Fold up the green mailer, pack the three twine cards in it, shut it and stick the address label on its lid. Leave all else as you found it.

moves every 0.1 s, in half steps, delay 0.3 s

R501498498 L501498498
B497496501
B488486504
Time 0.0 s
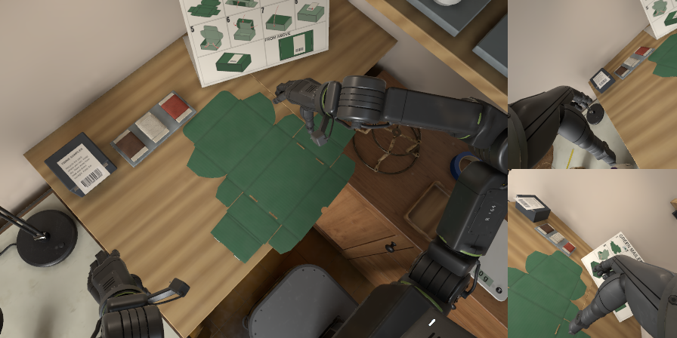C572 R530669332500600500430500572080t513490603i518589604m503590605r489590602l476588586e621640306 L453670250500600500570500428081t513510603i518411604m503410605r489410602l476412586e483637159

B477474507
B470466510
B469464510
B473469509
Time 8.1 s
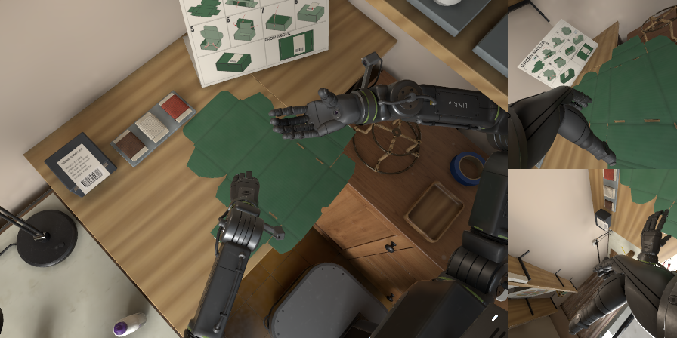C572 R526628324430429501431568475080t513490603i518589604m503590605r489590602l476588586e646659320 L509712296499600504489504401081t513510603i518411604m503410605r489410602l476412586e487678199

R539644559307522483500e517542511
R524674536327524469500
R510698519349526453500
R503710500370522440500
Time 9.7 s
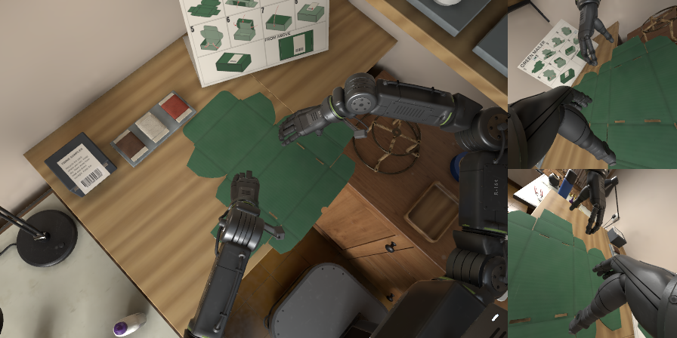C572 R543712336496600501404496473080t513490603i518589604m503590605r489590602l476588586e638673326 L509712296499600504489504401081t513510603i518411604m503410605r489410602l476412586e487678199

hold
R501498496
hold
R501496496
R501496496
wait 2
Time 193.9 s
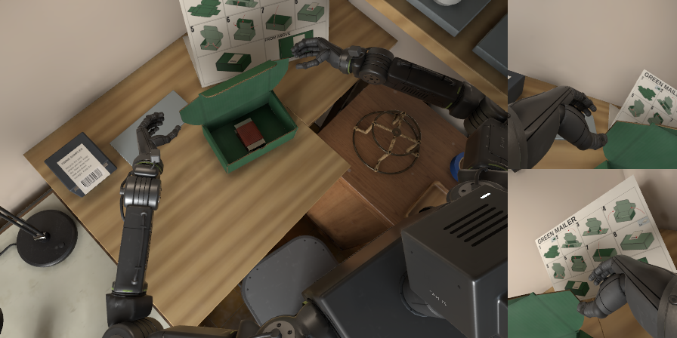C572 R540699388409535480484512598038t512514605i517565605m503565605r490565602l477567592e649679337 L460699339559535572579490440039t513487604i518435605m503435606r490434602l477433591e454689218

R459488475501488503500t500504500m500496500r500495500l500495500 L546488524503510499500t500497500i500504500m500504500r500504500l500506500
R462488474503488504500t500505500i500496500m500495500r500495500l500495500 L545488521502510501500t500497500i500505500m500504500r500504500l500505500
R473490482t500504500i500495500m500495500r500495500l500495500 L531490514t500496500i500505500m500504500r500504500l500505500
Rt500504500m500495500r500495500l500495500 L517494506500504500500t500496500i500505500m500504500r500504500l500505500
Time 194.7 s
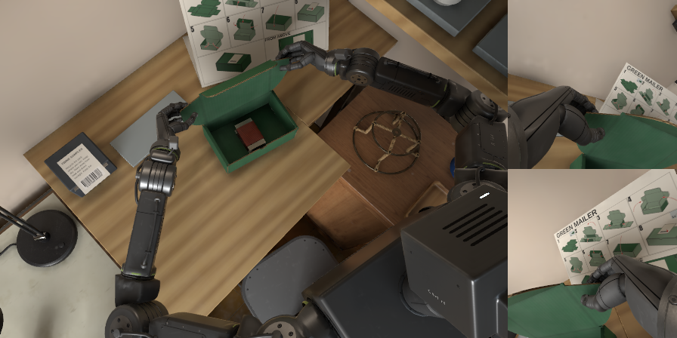C572 R529696382410533471473510596014t513527605i517553605m503553605r490552602l477554592e643681340 L471696346566534567574490433017t513477604i518448605m503447605r490445602l477447591e455690226

Rt500505500i500495500m500495500r500494500l500495500 Lt500496500i500505500m500505500r500504500
Rt500501500i500495500m500495500l500499500 Lt500496500i500506500m500505500r500504500
Rt500500499i500495500m500495500r500499499l500501500 Lt500496500m500505500r500504500
Rt500507498i500499499m500500499r500497499l500499500 Lt500496500m500505500r500504500
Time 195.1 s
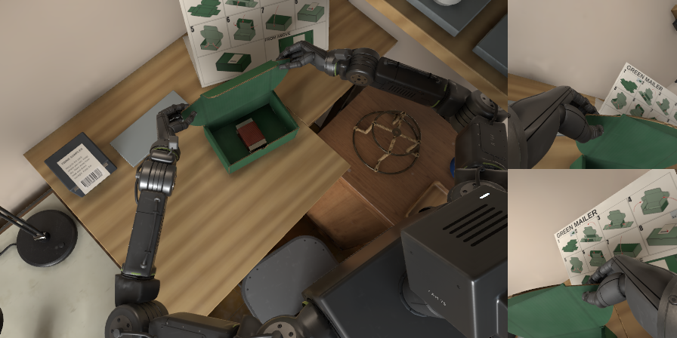C572 R529696382410533471473510596005t513530605i517548605m503548605r489546603l477549592e643681340 L471696346566534567574490433009t513473604i518453606m503451605r490449602l477445591e455690226

Rt501513496i500497498m500500499l500499500 Lt500495500r500504500
R500500496t501517494i500495497m500499498r501497499 L502498496500498500500t500496498i499504498m501501499r500508500
R501500494501510498500m500497498r501495498l500498499 L505500496499490502500t501491496i499507497m501501498
R503500490501518498500t501514495i500493497 L505498494499482502500t501486495i499508497m501503498r500502499
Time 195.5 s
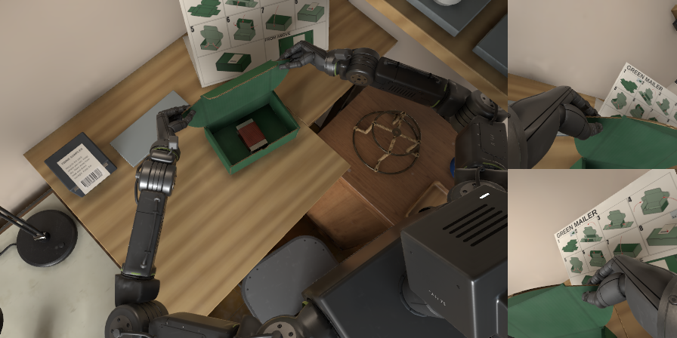C572 R529696382410533471473510596001t513531605i517544605m503545605r489545603l477548592e643681340 L471696346566534567574490433001t513470605i518457606m503456606r490454602l477445591e455690226

R505498491501526498500 L505498494499474502500t501486495r500503499
R504498488501530498500 L506498492499472502500m500502499
R504498488502532496500 L509498491499468502500r501504498
R503498486502534496500i499494498 L512498490498466504500r501505498
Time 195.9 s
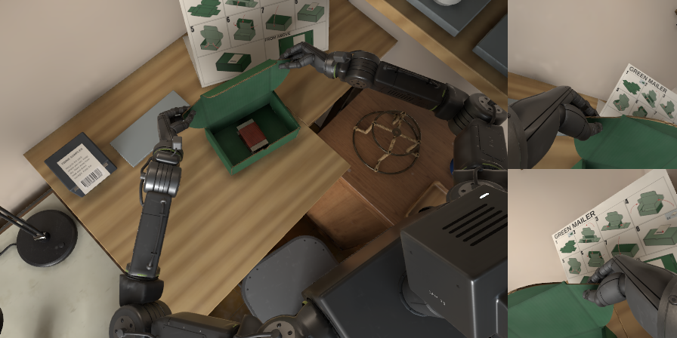C572 R529696381409534477479509597000t513533605i518544605m503545604r489544603l477547591e643683339 L472696345561535571578490438000t513469604i518458605m504457605r489457603l476445591e456692225

R504498484501536498500 L513498488498464504500
R503498481501536498500e472546481 L515498488498464504500
R501498471501538498500 L524498488498464504500
R499496463502538496500 L532496485499462502500e545540530
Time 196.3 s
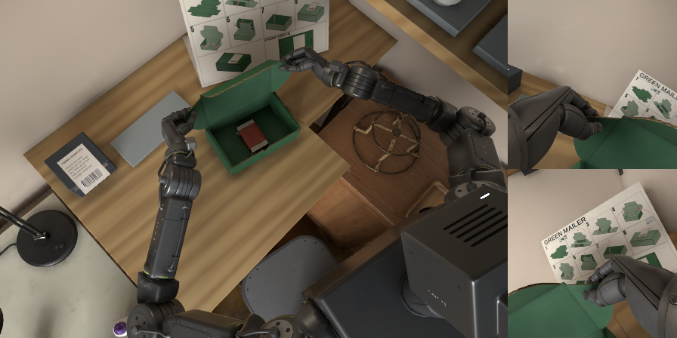C572 R530696380407537495498508600000t513532605i518544605m503545604r489544603l477547592e641692334 L472696344546536581588491454000t513469604i518458606m504457605r489457603l476445591e461700226

R493496461501532498500 L538498488499468502500r502506497
R488496462501524498500 L539498493499476502500
R482498466500516500500 L539498502499486502500
R480500469500510500500i499492496m501498500r501496498 L538500506502490501500
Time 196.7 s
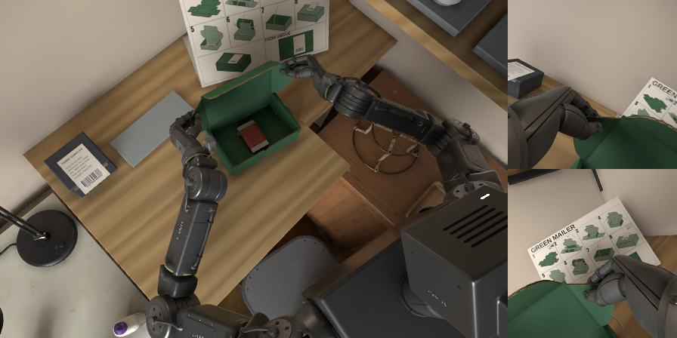C572 R530695376409538518522507597000t513534605i518545605m503545604r489544603l477546591e635702330 L476695342525538589597493476000t513468604i518458606m504457605r489457603l476445591e470709231

R481502470506506505500i499493497 L536502505507494504500t501489496r500502499
R485506468512502508500 L534506499512498506500
R490510463513498509500r500499499 L535510493513502509500
R493514461512496508500 L534516486512504508500
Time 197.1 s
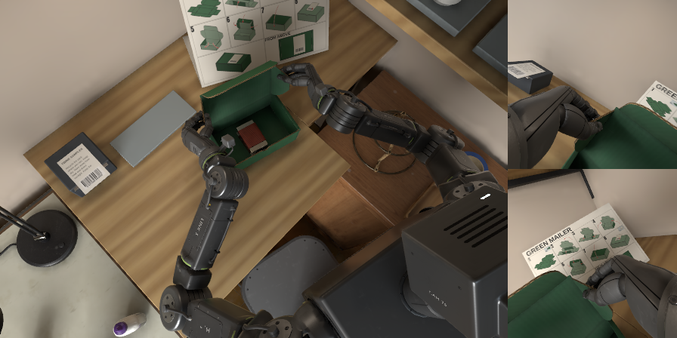C572 R529695372411538526530506595000t514534604i518546606m503545604r489542602l477546591e630706328 L480695342517538591599494484000t514468604i518456606m504457604r490460602l476444591e474712234

R496518460510496507500 L535518484511504505500
R499522459508494506500e516514477 L533522483509504505500
R502528456506494505500 L533528479507506504500e515514467
R505536455504494505500 L535534475507506504500e512514459
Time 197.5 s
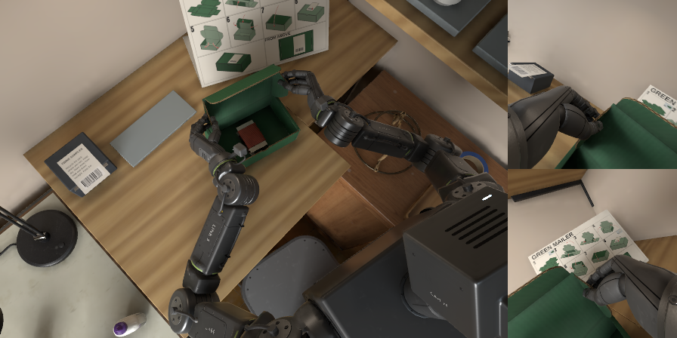C572 R529696367410531531532499595002t514536604i518551606m504550607r489545602l477546591e630710323 L485696339513531594599501486003t515468604i518452607m504453606r489459602l476444591e479716231

R507542456504494505500t500512495m500491496r501496499 L534542473505508503500
R508548457504492505500 L532546472505506503500
R508552462504492505500 L526550475505506503500
R507554468504494505500 L522554480505506503500
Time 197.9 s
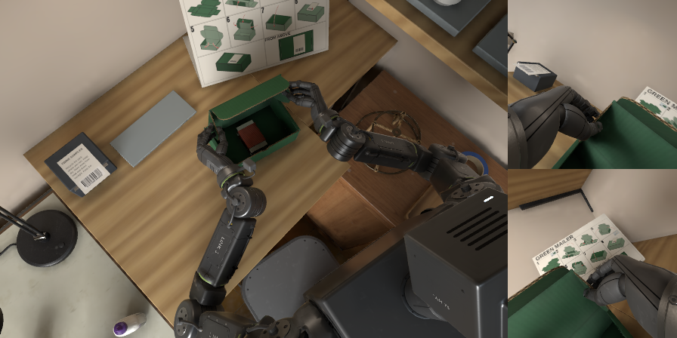C572 R533699361409526533533495594004t513536604i518553607m504553608r489547603l477546591e635713318 L489700333511526596599505487005t513469604i519450608m503451607r489458603l476444591e482718224

R506556474504494502500 L515556483505506503500
R507556481504494502500 L513556484504506502500
R505546487e518500482 L511544492t496488496i498515495
L508524497500504500500
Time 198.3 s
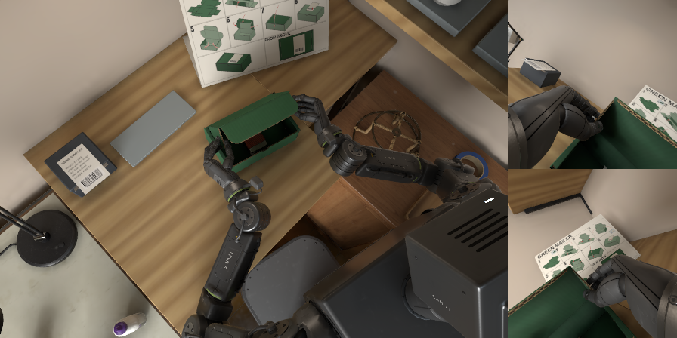C572 R535706355408521534533491594007t516534604i518553607m504553607r489547604l477546591e640715310 L492706328512521597599509486005t517468604i519450607m503452607r489459602l476444591e486721215

hold
Rt501516495i499486496m500491497 Li498513496m500506498r500501500
hold
hold
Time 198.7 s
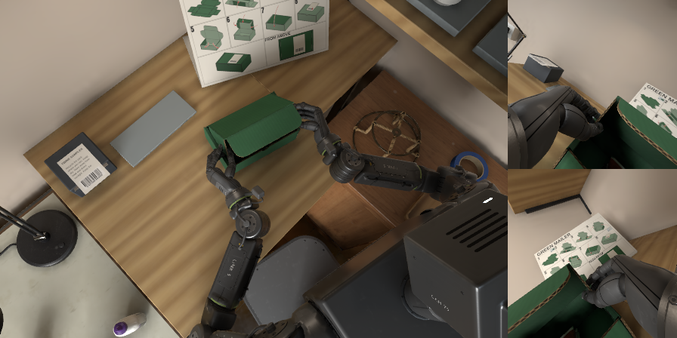C572 R536711354408520534532490594008t515531605i518553607m504552607r489545603l477546591e642716307 L493711326512520597599509486006t513471604i519452607m503453606r489460602l476444591e488722212

Rt501518494m500492497r500499499
R499500502500500500500 L500500500500500500500
hold
hold
hold
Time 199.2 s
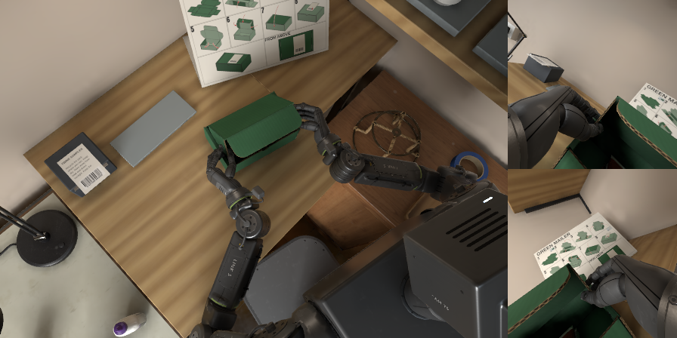C572 R536711354408520533532490594009t515530605i519553607m503552607r489545603l477546591e642716307 L493711326512520597599509486006t513471605i518452607m503453607r489460602l476444591e488722212

Rt502518493r500501500 Lt501484494i499511496m500504498
R501498498500500500500 L501500498500500500500
hold
Rr501498499 Li499509497m501503499r501502499
hold
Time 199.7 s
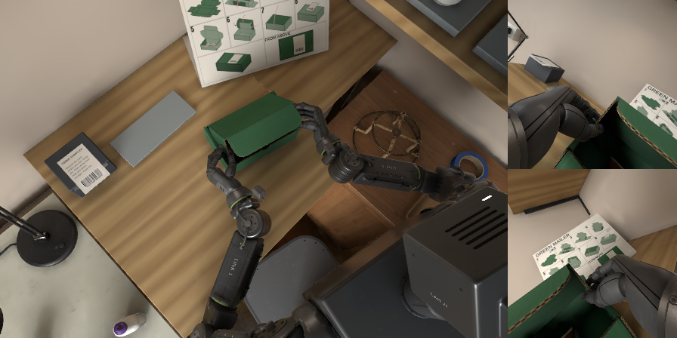C572 R536711354409520535534489593007t516532605i519552607m503551607r489545602l477546591e641717306 L493711326510519598599509488005t513472604i518454607m503454606r489460602l476444591e489722212

hold
Rt501509497i499492498m500496499r500499500 Lt500491497i499505498m500501499r500501500
Rt500501500i500499500m500499500r499500500 Lt500499500i500501500m499500500r499500500
Rt500499500i500501500m500501500r500502500l500501500 Lt500501500i500499500m500499500r500498500l500499500
Rt500499500i500501500m500502500r500503500l500502500 Lt500501500i500498500m500498500r500497500l500498500
Rt500499499i500502499m500503499r500503500l500503500 Lt500501500i500498501m500497500r500497500l500497500
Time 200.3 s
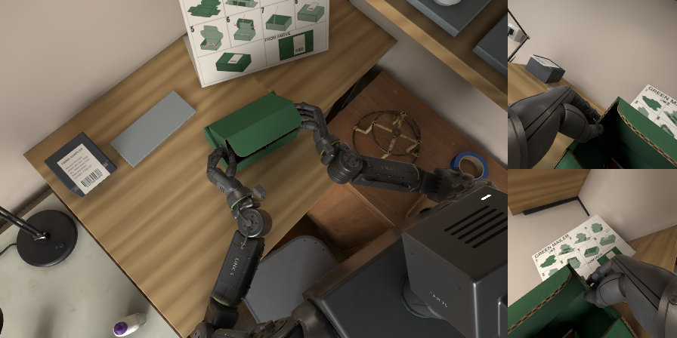C572 R536711354409519536535489593007t516532604i519553607m503551607r490544602l477546591e641717306 L493711326509519598599509489006t513473604i518454606m503455606r490461602l476444591e489722212

Rt500498499i500502499m500503499r500503500l500503500 Lt500501500i500495501m500497500r500497500l500496500
Rt499492500i499508499m500506499r500510500l500508500 Lt499507499i500489499m500490499r500491500l500492500
Rt498486500i499512498m500510499r500515500l499511501 L501498498t499514499i499482496m500489499r500481501l500488500
Rt498483500i499515497m500513499r500518500l499515501 Lt499517500i499480496m500486500r500479501l501487500
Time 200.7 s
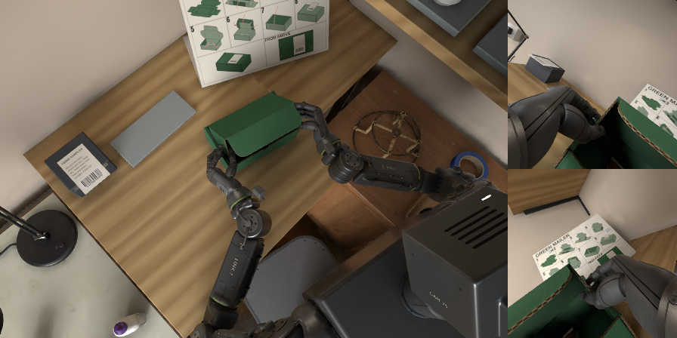C572 R536711354408520535534489594013t516529604i519555607m503554606r489548602l477549591e641716306 L493711326510519598599509488012t514476605i518451607m503452606r490458602l476442591e489722212

Rt498482500i499515498m501514499r500513501l500520500 Lt500515500i499482497m500484500r500479500l501488499
Rt499481500i499514500m501515500r500515501l500520498 Lt500508500i500493500l501494500
Rm501519498r500515500l501515497 Lt500502500i500500501l500499500
Rm500513499 Lt500498500i500503502
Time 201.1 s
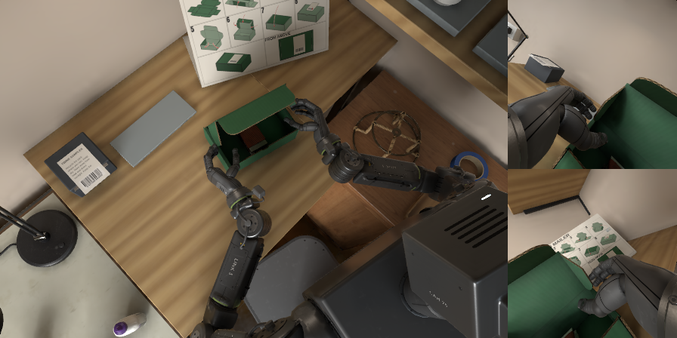C572 R536711354408520535534490594040t514515604i518569605m503566606r489564602l476562592e641716306 L493711326511519598599509487041t513490604i518432604m503439605r490439603l477428592e489722212

Rm500504500l500503499 Ll500502500
R513498493501492494500m499497501 L493498483497504501500t500498500i500503501l500502500
R538496479506482483500 L482496448497506501500
R559492476515476470500 L468486427495510506500i500503500
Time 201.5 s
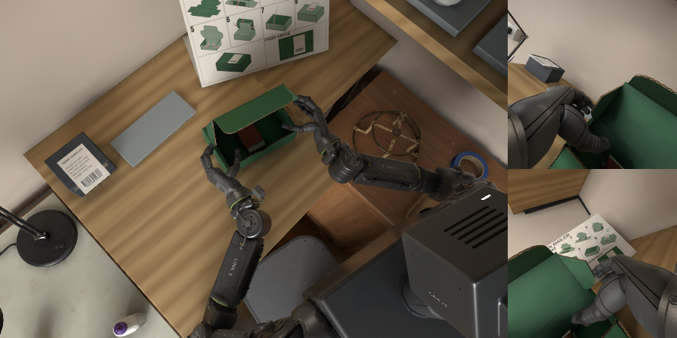C572 R536711354408520535534490594071t513499605i517581605m504585604r489580603l477580590e641716306 L493711326510519598599509488052t513493604i517427605m503429605r490429602l477425592e489722212

R566486489527470456500m500499500 L459470434488518519500i500501500e415430429
R558482509534466446500 L456452464481526533500i500499500e389408461
R547482526538464443500 L453440499473534544500
R538484535539464441500 L461434518468540553500
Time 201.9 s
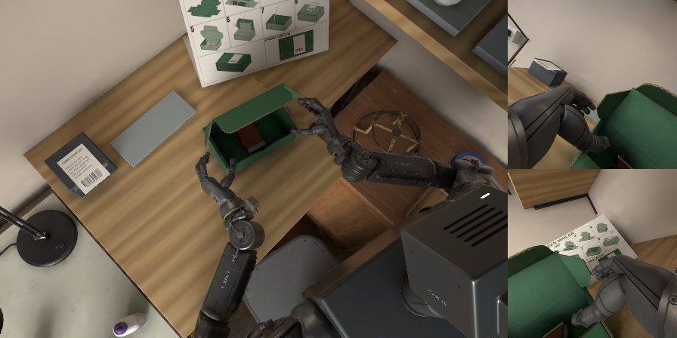C572 R544711351409532526519478596070t513498604i517581605m503581605r489581602l476581589e654706311 L488709317515523596597512481050t513492604i517431606m503429605r490429602l477427592e481716201

R531484536539464441500 L475426523466544557500
R527484536539464441500 L494420524465544559500
R523484534539464441500 L516410531464544558500
R518486534539464441500 L536412543464544558500
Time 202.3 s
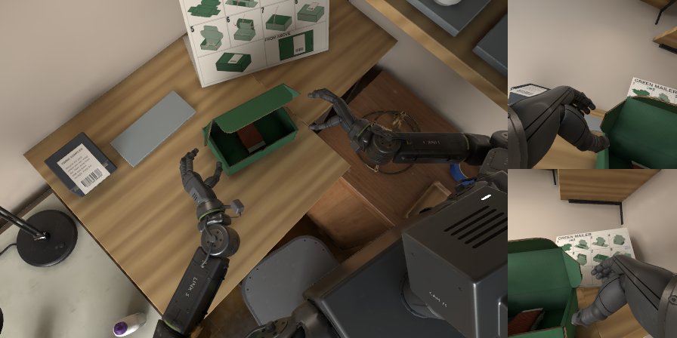C572 R552709356420557517487455588070t513498604i517581605m503581605r489581602l476581589e664684321 L482699318526546585583534457050t513492604i517429606m503429605r490429602l477427592e461697202

R512490533537466440500 L556420558464546558500
R503492529539466441500 L573440569465546556500e476438638
R495494527539464441500 L591460576466546557500e497444660
R487494525539462441500 L608476578468544553500e518450671
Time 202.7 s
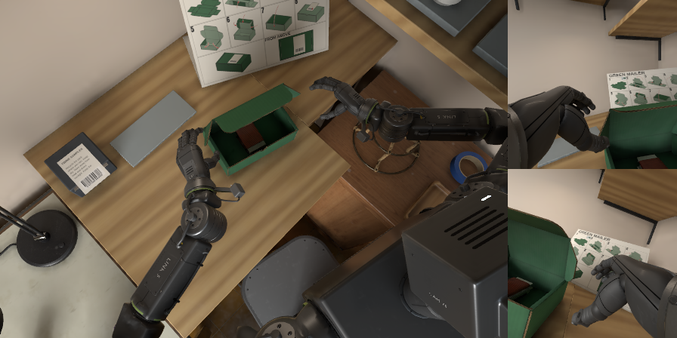C572 R555707362441579518452448570070t513498604i517581605m503581605r489581602l476581589e665670326 L486686325525571566555546430050t513492604i517429606m503429605r490429602l477427592e450681215

R481494528537464440500 L622486578470540550500e537454674
R474496529537464440500 L610492565475532539500e544460646
R467498533537464440500 L572496539485518524500
R468498527533468449500 L533498515495508511500
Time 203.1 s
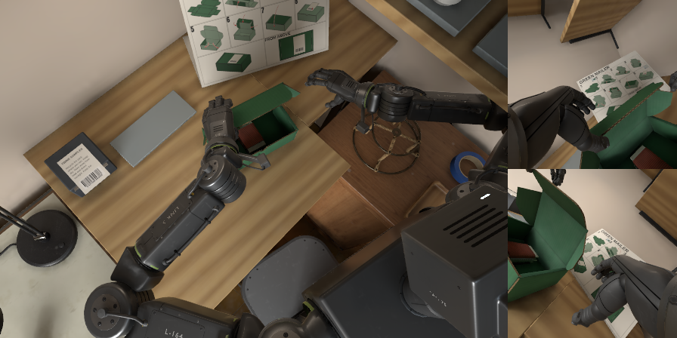C572 R554707368466590528422457545070t513498604i517581605m503581605r489581602l476581589e661668332 L503681338513589545519542411050t513492604i517429606m503429605r490429602l477427592e452673243

R478496513521480468500
R488496501512490486500
hold
hold
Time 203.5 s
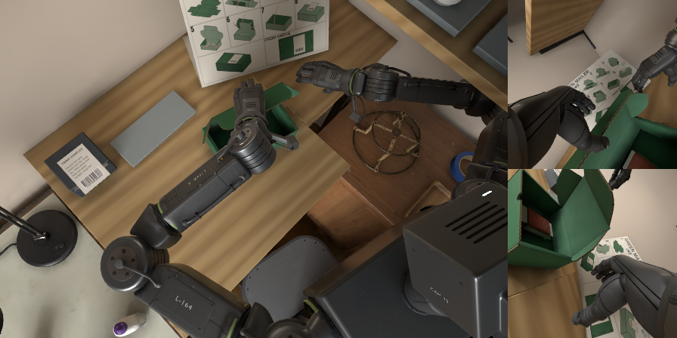C572 R551707374486591540406475524070t513498604i517581605m503581605r489581602l476581589e653669338 L511681343507592538508537407050t513492604i517429606m503429605r490429602l477427592e456669255

hold
hold
hold
L497498496
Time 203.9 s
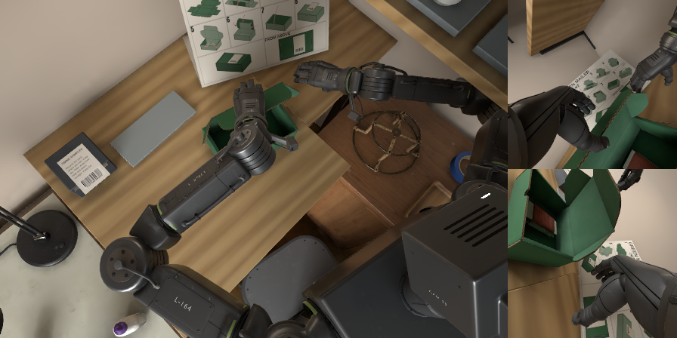C572 R550707374488590542405478521070t513498604i517581605m503581605r489581602l476581589e651669339 L511681343507592538508537408050t513492604i517429606m503429605r490429602l477427592e456669255

hold
hold
hold
R511496492486514520500t500505500i500494500m500495500r500496500l500496502 L474490467503496495500t500495500i500504499m500505500r500505500l500506500
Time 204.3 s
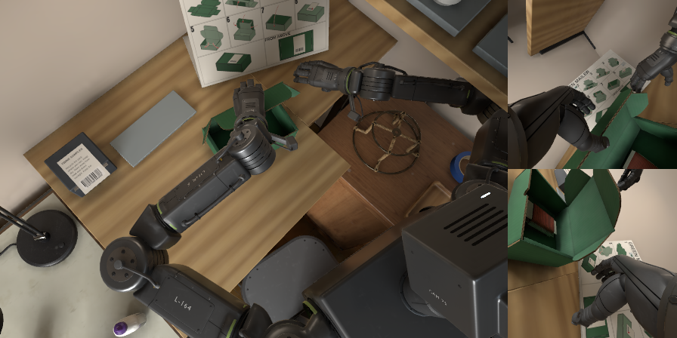C572 R550707374488590542405478521070t513498604i517581605m503581605r489581602l476581589e651669339 L511681343507592538508537408050t513492604i517429606m503429605r490429602l477427592e456669255

R523496485471528539500t500511500i500489500m500490500r500490500l500490502 L446482439506490488500i500509499m500510500
R531494480459536553500t500512500i500487500m500488500r500489500l500489502 L417484421513482475500t500495500i500506500m500505500r500505500l500505500
R530492477457538559500t500512500i500488500m500488500r500489500l500489501 L404494424518474464500t500496500i500505500m500505500r500505500l500505500
R526494480457540559500t500511500m500489500r500489500l500495500 L400508431520466456500t500496500i500503500m500503500r500505500e474524358
R523496482457540559500t500504500i500498500m500499500r500493500l500495500 L406518438523462451500t500496500e487522363
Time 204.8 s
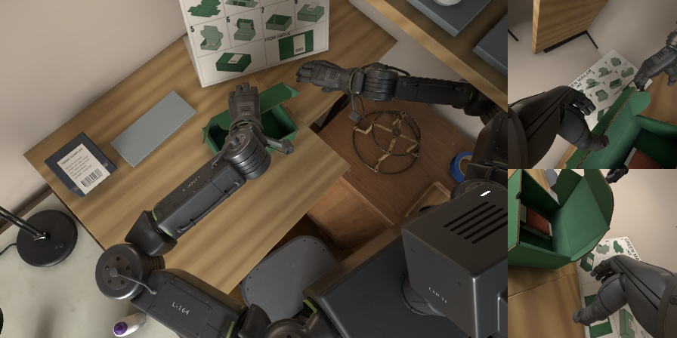C572 R552707373480592534411468533055t513505605i517573605m503574605r489574602l477574592e657668335 L506679337510591540512539409040t513488604i517435605m503436605r490433602l477433592e451670244

R520496483455540558500t500499500i501499500m500498500r500499500l500499500 L417528442524462449500t500499500i500501500m501500500
R514492480455538558500t500502500i501497500m500497500r500498500l500497500 L430534444526462450500t500495499i500503500m500501500
R511490479457540559500i500498500m500497500e515510479 L442544446526462450500t500498500i500501500
R504490475456540560500t500502500m500498500e511516483 L453552451526460450500t500497500i500501500
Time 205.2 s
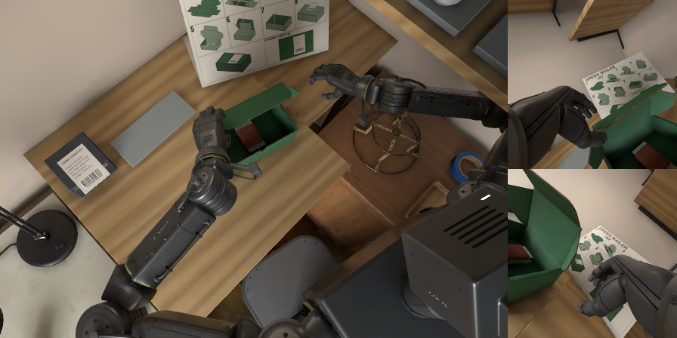C572 R556706369454587519437453562036t513515605i517564605m503565605r489563602l477566592e664668329 L489680326523580555541543420032t513484604i517439605m503439605r490438602l477437592e448674219

R499492475456540560500t500502500i500499500m500499500l500499500e506528485 L464558461525460447500t500500501i500499500
R492494476456540560500t500507498i500496499m500497499e497550485 L476560472525460447500m500499500
R483496480457540559500t500502500i500499500m500499500 L489560486525460447500
R472498484457540559500t499500500 L503560499526460450500
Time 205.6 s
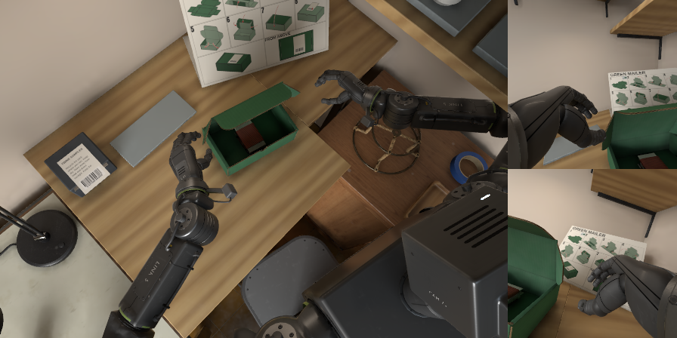C572 R556704365429570511471457585032t513517605i517562605m503562605r489562602l477563592e667670325 L480687318530562572570537439028t513481604i517440605m503440605r490439602l477437592e451680203

R459502488457540559500 L516558513526460450500
R451502491457538557500 L523554521525462452500
R462502492471528539500t500499500 L519538516516472463500
R480500494486514520500
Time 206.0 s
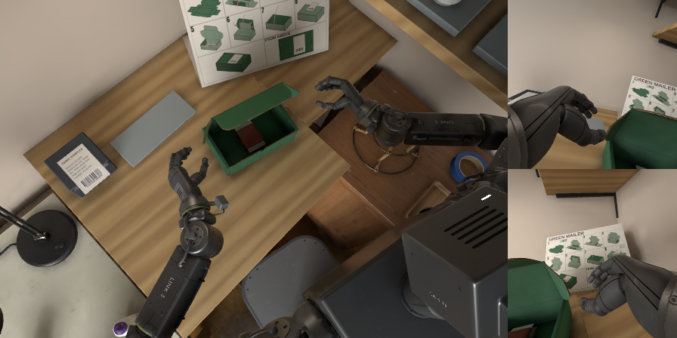C572 R553702362414548514501474597028t513520604i518560605m503560605r489561602l477563592e665680323 L477696316529544585589521459030t513482605i517439605m503439605r490439602l477437592e457690200

hold
R499498497
L503498499
R496498500t500502500i500498500m500497500r500497500l500497500 L503498504t500495499i500502500m500502500r500503500l500503500e495498509
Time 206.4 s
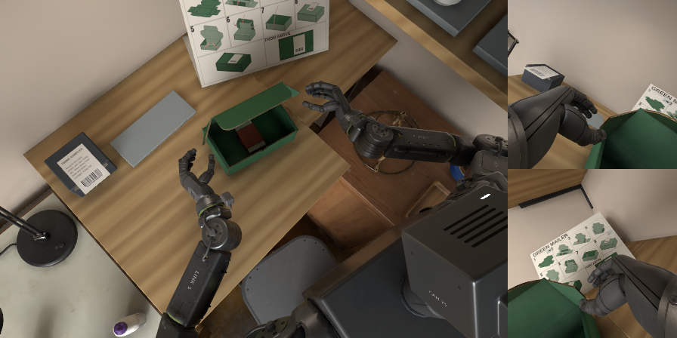C572 R546702362407528523523497597030t512518604i518561605m503560605r489561602l477563592e655698319 L480703319521528594597503477030t513482605i517439605m503439605r490439602l477437592e468706204

R476492503t500504500i500496500m500495500r500494500l500495500e475510514 L507490526t500493499i500504500m500505500r500505500l500505500e500508536
R453484509t500504500i500496500m500495500l500495500e450524524 L512482551502500501500i500504500l500505500e506518564
R435478516t500504500i500495500m500495500r500494500l500495500e429530529 L517476572i500504500m500505500r500505500l500505500e513524585
R433476517t500504500i500495500m500495500r500494500l500495500e426530527 L518476574t500497500i500504500m500505500r500505500l500505500e514520588
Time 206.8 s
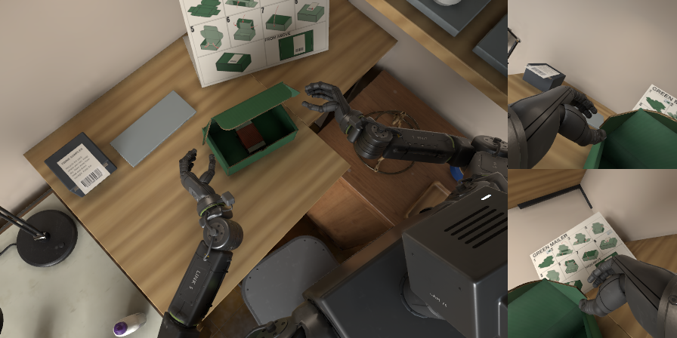C572 R546702362407528523523497597028t512519604i518560605m503559605r489560602l477562592e654699320 L480702320521528594597503477027t513480605i517440605m503440605r490440602l477439592e468706206

R453482509t500504500i500495500m500495500r500494500l500495500e448518518 L514482552i500504500m500505500r500505500l500505500
Rt500504500i500495500m500494500r500494500l500495500e473508509 Lt500498500i500504500m500505500r500505500l500505500
Rt500504500i500495500m500494500r500494500l500495500 Lt500497500i500504500m500505500r500505500l500505500
Rt500504500i500495500m500494500r500494500l500495500 Lt499497500i500504500m500505500r500505500l500505500
